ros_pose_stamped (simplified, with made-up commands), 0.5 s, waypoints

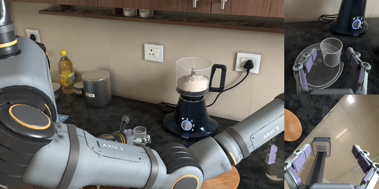R 642 -217 290, 0 0 -100, 0 -100 0, 106. L 438 364 89, 71 59 -37, 64 -77 0, 82. Camera 149 -611 801, 27 85 -45, 95 -32 -3
right_pose: {position: {x: 0.6418, y: -0.2167, z: 0.2903}, orientation: {x: 1.000, y: 0.000, z: -0.001, w: 0.000}}
right_gripper: {position: 0.1059}
left_pose: {position: {x: 0.4378, y: 0.3640, z: 0.0889}, orientation: {x: -0.779, y: -0.283, z: -0.526, w: 0.189}}
left_gripper: {position: 0.0820}

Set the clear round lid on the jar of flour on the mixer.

right_pose: {position: {x: 0.6420, y: -0.2164, z: 0.2902}, orientation: {x: 1.000, y: 0.000, z: 0.000, w: 0.001}}
right_gripper: {position: 0.1060}
left_pose: {position: {x: 0.4559, y: 0.3803, z: 0.0798}, orientation: {x: -0.780, y: -0.284, z: -0.525, w: 0.190}}
